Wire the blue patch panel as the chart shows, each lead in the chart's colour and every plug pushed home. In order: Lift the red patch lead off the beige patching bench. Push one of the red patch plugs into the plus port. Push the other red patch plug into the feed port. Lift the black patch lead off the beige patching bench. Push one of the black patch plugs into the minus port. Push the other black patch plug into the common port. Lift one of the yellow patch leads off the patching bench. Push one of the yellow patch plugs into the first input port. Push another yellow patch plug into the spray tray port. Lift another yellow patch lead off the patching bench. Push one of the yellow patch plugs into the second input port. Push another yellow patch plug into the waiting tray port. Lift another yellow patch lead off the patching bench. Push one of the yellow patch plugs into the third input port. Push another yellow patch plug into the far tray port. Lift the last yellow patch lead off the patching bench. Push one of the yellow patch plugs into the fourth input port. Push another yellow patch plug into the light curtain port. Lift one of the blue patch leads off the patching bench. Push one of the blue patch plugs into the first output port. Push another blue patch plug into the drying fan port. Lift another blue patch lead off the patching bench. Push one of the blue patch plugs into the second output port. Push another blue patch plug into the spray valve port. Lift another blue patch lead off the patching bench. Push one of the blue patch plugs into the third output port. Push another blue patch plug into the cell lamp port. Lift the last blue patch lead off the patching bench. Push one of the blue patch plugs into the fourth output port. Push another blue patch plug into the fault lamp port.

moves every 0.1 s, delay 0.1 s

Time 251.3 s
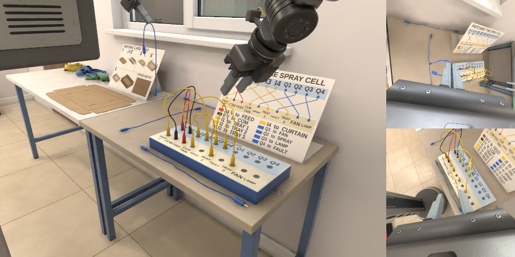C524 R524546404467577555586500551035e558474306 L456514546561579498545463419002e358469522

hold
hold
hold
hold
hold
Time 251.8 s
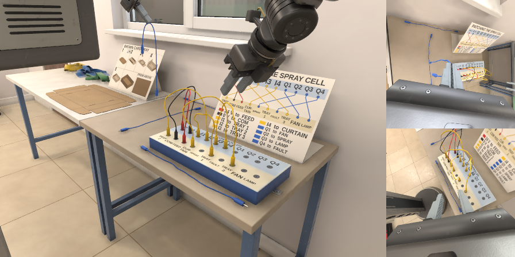C524 R524546404467577555586500551035e558474306 L456514546561579498545463419002e358469522

hold
hold
hold
hold
hold
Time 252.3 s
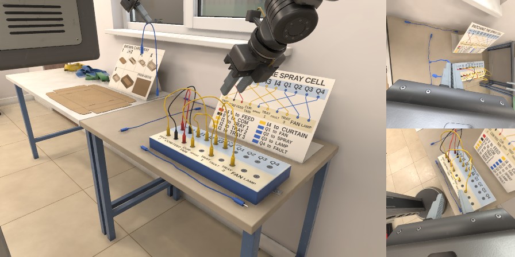C524 R524546404467577555586500551035e558474306 L456514546561579498545463419002e358469522

hold
hold
hold
hold
R504500504500499500500 L503497496499499499500
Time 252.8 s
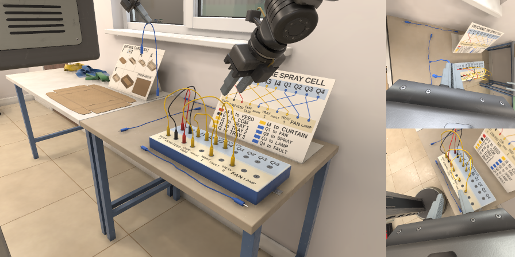C524 R524546404467577555586500551035e558474306 L456514546561579498545463419002e358469522

R510500509500498500500 L508493491498498499500
R518501516500496500500 L515488484497496498500
R525501522500493500500 L522483479496494497500
R533501528500492500500 L528479472494493496500
R537501533500491500500 L532477467493492495500
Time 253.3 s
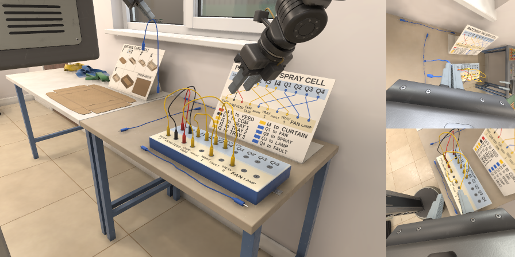C524 R530546410464577553583500556035e560473313 L461510540564577499549458423002e360469522

R539503535500490500500e508494546 L534478464493491494500
R538504535500490500500e505494551 L534481462493491494500
R535509534500490499500e503497553 L535486460492490494500
R530516532500489499500 L536489458492490494500
R521527527500489499500 L537495456492490494500
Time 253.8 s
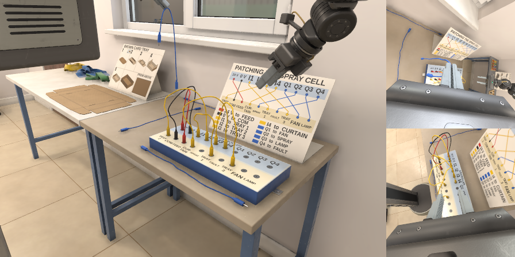C524 R549548427455576546572500570035e563471336 L478500522571571500555445438002e371467523

R512536522500489500500 L537499455492490495500
R499544516500491500500 L536503455492491495500e539501497
R490546514500493499500 L536504454492491494500e541501495
R484543512500496499500 L535506454492490494500
R483535511500498499500 L534506454493490494500
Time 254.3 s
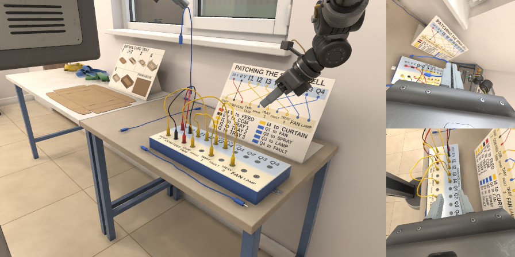C524 R553566438447576537558500581035e560481360 L497500499577564503558432456002e390468522

R486526508 L535507454493490494500
R491515506 L536507455493490494500
R496507503 L536507455492490495500
L536507455492490495500
R500500500 L536507456493490494500e554501469
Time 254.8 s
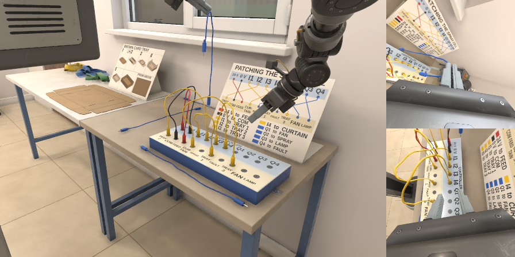C524 R547578442447577536556500583035e558489366 L515503476582557510557421477002e416470514

L536508456493491494500e550502466
L534510458494491495500
L530513460494492496500
L524514463495494496500
L517515467497496497500
